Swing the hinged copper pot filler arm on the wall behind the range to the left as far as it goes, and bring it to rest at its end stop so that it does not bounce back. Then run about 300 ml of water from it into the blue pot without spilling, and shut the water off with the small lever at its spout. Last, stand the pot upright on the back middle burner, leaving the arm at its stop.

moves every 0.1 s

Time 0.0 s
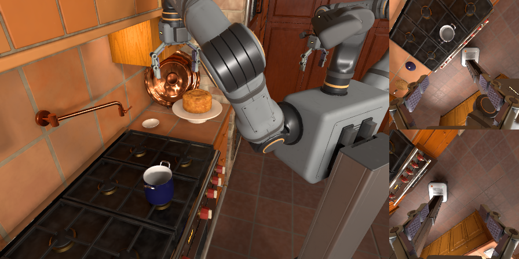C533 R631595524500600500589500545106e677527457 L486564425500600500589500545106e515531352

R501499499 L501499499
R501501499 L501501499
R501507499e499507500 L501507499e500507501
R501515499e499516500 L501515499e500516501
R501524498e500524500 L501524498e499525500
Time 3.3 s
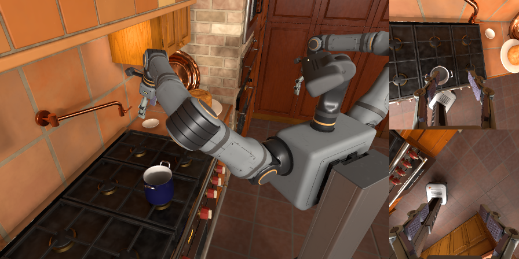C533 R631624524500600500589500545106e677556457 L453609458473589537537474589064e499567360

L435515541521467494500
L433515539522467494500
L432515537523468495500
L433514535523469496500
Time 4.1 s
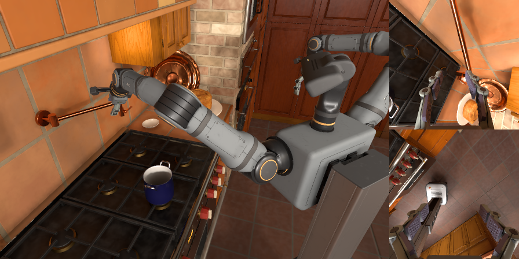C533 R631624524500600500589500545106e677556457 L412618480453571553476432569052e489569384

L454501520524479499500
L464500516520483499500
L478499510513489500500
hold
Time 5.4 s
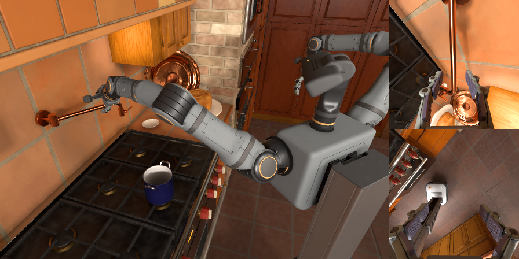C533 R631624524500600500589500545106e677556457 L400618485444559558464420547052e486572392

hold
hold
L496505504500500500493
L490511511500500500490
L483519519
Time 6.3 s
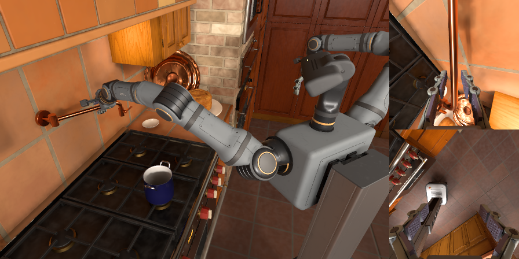C533 R631624524500600500589500545106e677556457 L393627493444560557463420548028e485578406

L497502503501500501500
L500499500
hold
L501499499500500501493
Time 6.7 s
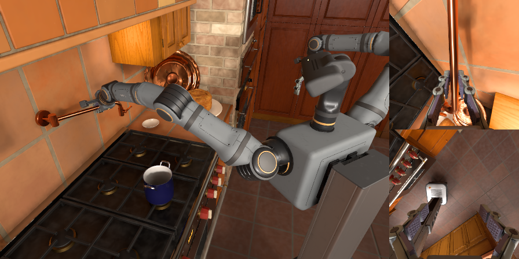C533 R631623524500600500589500545106e678557457 L392628494444560558464420547017e484580408

L502499498
L507499490497503502500
L513499480493506503500
L519499466487511505500
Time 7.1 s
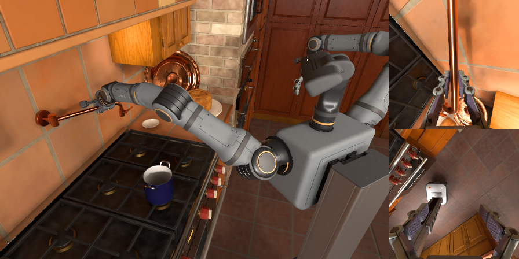C533 R631624525500600500589500545106e677556457 L393628493445560558466420549017e484578405

L522499454482515507500
L521499448479518509500
L517498445478520509500
L511498446478521510500
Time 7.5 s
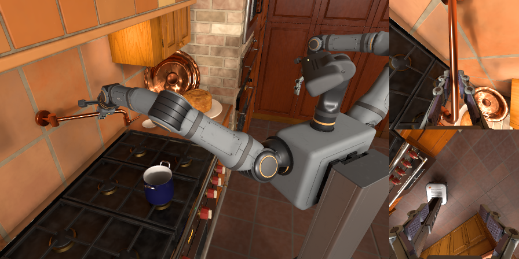C533 R632624524500600500589500545106e678557457 L399628479450566556482429569017e483577388

L506498448479522510500
L502498450479522511500
L498497451480523511500
L494497453480523512500
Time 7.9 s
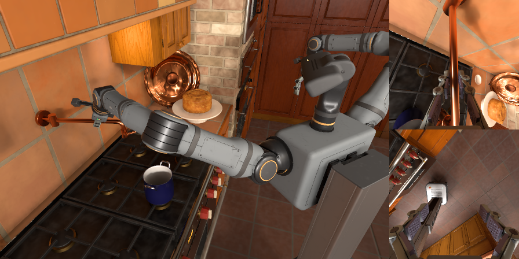C533 R631624524500600500589500545106e677556457 L401628463456573552508445583017e481583373

L491497455481524512500
L488497458481524512500
L486497460482524512500
L484497463482524511500
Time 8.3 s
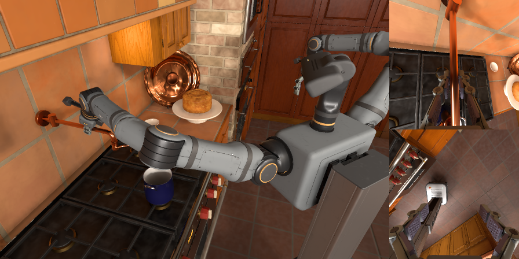C533 R631623524500600500589500545106e677556457 L398628450461578549536464586017e480588367

L483497466484523511500
L485497472486519509500
L488497479490514507500
L492497486493508505500
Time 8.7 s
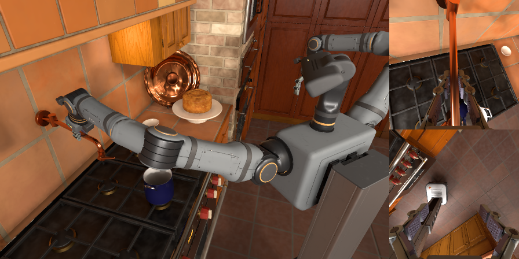C533 R631623524500600500589500545106e677556457 L393628441465582546557480580017e479589368

hold
hold
hold
hold
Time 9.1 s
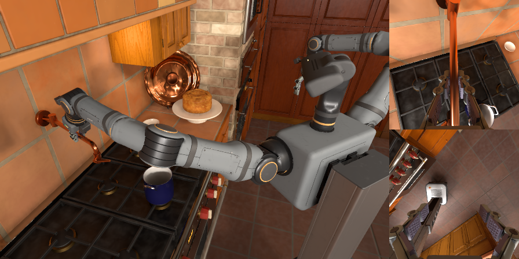C533 R631624524500600500589500545106e677556457 L392628440465583544560484578017e479588369

hold
L500497498499501502500
L499497496498502502500
L497497495498504502500
L496497494497505502500
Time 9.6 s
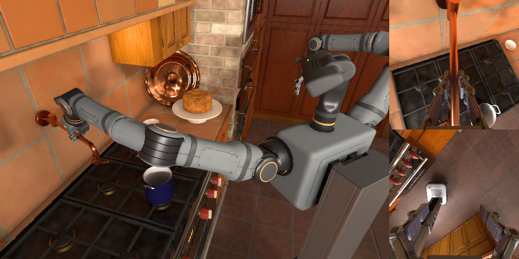C533 R631623524500600500589500545106e677556457 L391628439466583544562485577017e479588370

L496497493497505503500
L496497493496505503500
L496497493496505503500
L496497494497505503500
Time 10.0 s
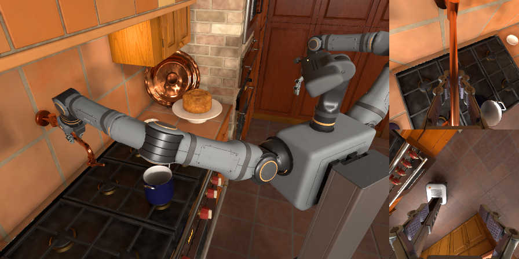C533 R631624524500600500589500545106e677556457 L389628437467584543567489573017e479588371

L496497494497505503500
L496497494497505503500
L502498499500500500500
L502498500501499500500
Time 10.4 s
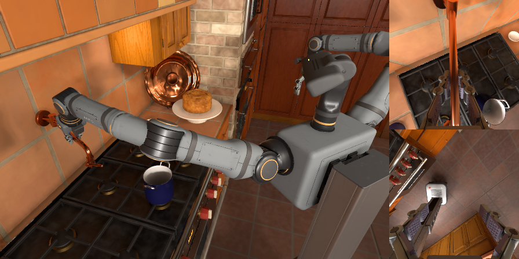C533 R632624524500600500589500545106e677556457 L389628436467584542569491572017e479587373

hold
L502498499501500500500
hold
hold
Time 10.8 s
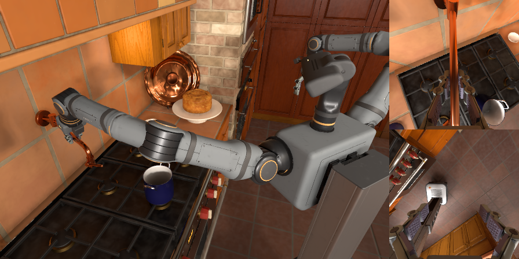C533 R631624524500600500589500545106e677556457 L389628436467584543568491572017e479587372

L502499499500500500500
hold
hold
hold
L502499499500500500519
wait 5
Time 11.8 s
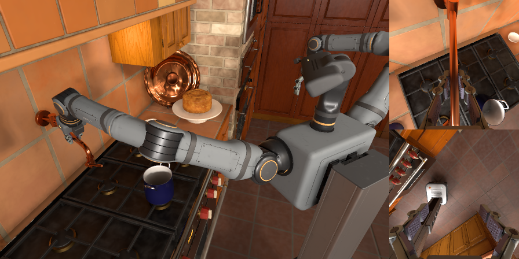C533 R631624524500600500589500545106e677556457 L389628436467584542568491572018e479587372

hold
hold
L503497499
L505490496500500501500
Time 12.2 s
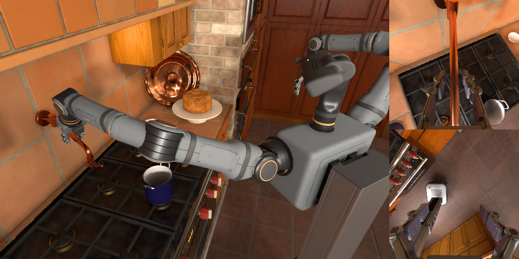C533 R631624524500600500589500545106e677556457 L389628436467584542568491572036e479587372

L509480491
L519467489499501501500
L530457491497501501500
L546462505493502501500
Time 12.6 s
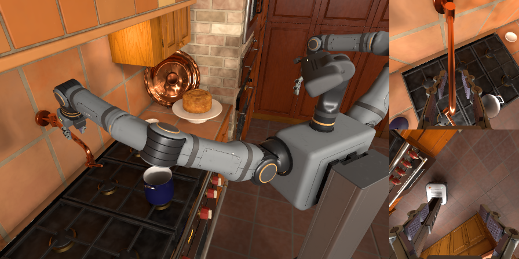C533 R631623524500600500589500545106e677556457 L394619434466584542569492572036e481586368

L559474521489502501500
L568498532487503499500
L571519536486502496500
L569539532487502494500
